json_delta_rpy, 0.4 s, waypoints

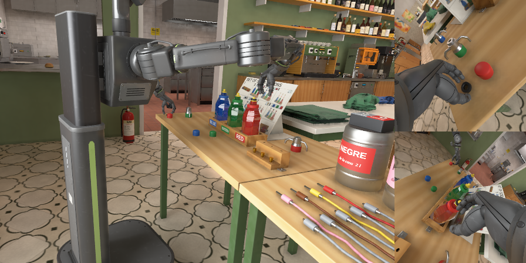R 542 -300 992, 0 0 -100, 26 97 0, 36, tips 12 15 105, 20 64 105, 5 63 105, -8 34 55, -18 33 50. L 518 404 769, 0 1 -100, -91 42 1, 35, tips 13 -15 105, 20 -62 105, 5 -62 105, -8 -34 56, -18 -33 50. Base. Camera -359 -973 1123, 61 75 -28, 78 -62 5

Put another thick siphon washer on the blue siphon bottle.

{"right": {"position": {"x": -0.4, "y": 0.2, "z": 0.5}, "rotation": {"roll": -0.1, "pitch": 0.4, "yaw": 0.0}, "thumb": {"thumb_x": 0.1, "thumb_y": 1.1, "thumb_z": 0.0}, "index": {"index_x": 0.0, "index_y": 0.4, "index_z": 0.9}, "middle": {"middle_x": 0.0, "middle_y": 0.1, "middle_z": 0.0}, "ring": {"ring_x": 0.0, "ring_y": -0.1, "ring_z": -0.8}, "little": {"little_x": -0.6, "little_y": 0.1, "little_z": -0.7}}, "left": {"position": {"x": -0.1, "y": 0.0, "z": -7.1}, "rotation": {"roll": -0.5, "pitch": -0.1, "yaw": 0.0}, "grip": 0.25, "thumb": {"thumb_x": 0.1, "thumb_y": -7.6, "thumb_z": 0.0}, "index": {"index_x": 0.0, "index_y": 8.0, "index_z": 0.0}, "middle": {"middle_x": 0.0, "middle_y": 8.0, "middle_z": 0.0}, "ring": {"ring_x": 0.0, "ring_y": 0.0, "ring_z": -0.6}, "little": {"little_x": 0.5, "little_y": -0.1, "little_z": -0.6}}, "base": {"forward": 0.1, "left": 0.0, "turn_left": 0.0}}
